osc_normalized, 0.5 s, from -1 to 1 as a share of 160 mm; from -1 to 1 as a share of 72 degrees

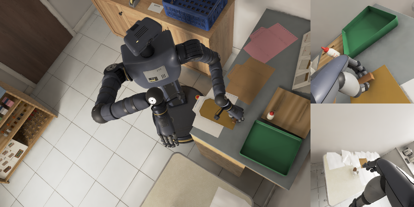R 508 36 1351, 0 0 -100, 100 0 0, 96, tips 15 -12 123, 21 106 124, 4 106 125, -13 107 122, -28 104 102. L 372 381 819, 0 0 -100, -65 -76 0, 16, tips 15 -29 124, 24 -60 126, 7 -60 125, -10 -43 56, -22 -42 50. Base. Camera 843 176 2454, -40 -16 -90, 19 95 -25

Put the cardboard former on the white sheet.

[0.000, 0.000, 0.000, 0.000, 0.000, 0.000, -1.00, 0.000, 0.000, 0.000, 0.000, 0.000, 0.000, 0.000, 0.000, 0.000, 0.000, 0.000, 0.000, 0.000, 0.000, 0.000, -0.004, 0.001, -0.003, 0.000, 0.000, 0.000, 0.41, -0.004, 0.098, 0.013, 0.004, -0.078, 0.007, 0.001, -0.067, 0.005, 0.001, 0.004, 0.013, -0.001, 0.006, 0.013, 0.000, 0.000, 0.000]
